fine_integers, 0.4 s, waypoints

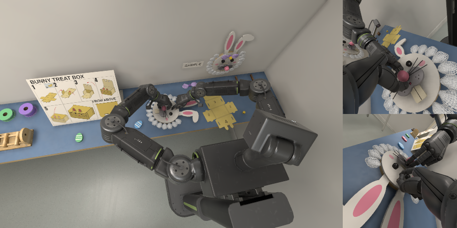R 480 78 23, 0 4 -100, 6 100 4, 0, tips 28 66 79, 24 92 102, 5 34 54, -9 31 49, -19 31 46. L 474 186 60, -1 2 -100, 14 99 2, 32, tips 13 -17 104, 20 -62 106, 5 -62 105, -8 -33 53, -18 -33 48. Base. Camera 20 296 1019, 39 -14 -91, -20 -98 7
47975,7831,2268,-872,-31375,-583,0,2779,6557,7902,2427,9246,10193,463,3356,5381,-866,3140,4941,-1869,3130,4558,47419,18598,5997,-2265,-31254,-282,3222,1285,-1710,10442,1952,-6201,10586,541,-6184,10530,-811,-3331,5312,-1824,-3278,4784,0,0,0

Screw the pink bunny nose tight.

47950,7689,1559,-854,-31409,-64,0,2788,6563,7904,2226,7957,10583,495,3373,5442,-875,3144,4936,-1848,3135,4546,47235,18497,6055,11227,-29202,-238,3212,1272,-1724,10443,1949,-6191,10587,540,-6219,10528,-810,-3331,5558,-1737,-3282,4896,-2,-16,1
